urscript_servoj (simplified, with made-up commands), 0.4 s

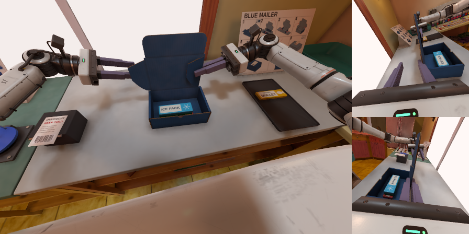R joints 62 57 -57 75 143 -74 -82, 534 -200 154, 8 95 -31, 100 -7 4, 5. L joints 69 38 -64 69 -44 60 -82, 599 52 160, 12 -95 -30, -98 -7 -18, 52. Torso joints 329. Base. Head -14 54. Camera 141 -18 429, 57 -14 -81, -23 -97 0
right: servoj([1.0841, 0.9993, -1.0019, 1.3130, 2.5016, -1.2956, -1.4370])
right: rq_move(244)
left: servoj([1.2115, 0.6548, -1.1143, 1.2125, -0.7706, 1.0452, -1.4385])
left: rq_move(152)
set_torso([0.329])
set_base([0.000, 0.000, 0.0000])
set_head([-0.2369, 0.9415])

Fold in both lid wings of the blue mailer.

right: servoj([1.0827, 0.9991, -1.0014, 1.3126, 2.5025, -1.2950, -1.4387])
right: rq_move(255)
left: servoj([1.1849, 0.6920, -1.1352, 1.3721, -0.7671, 1.0327, -1.3382])
set_base([0.000, 0.000, 0.0003])
set_head([-0.2387, 0.9413])
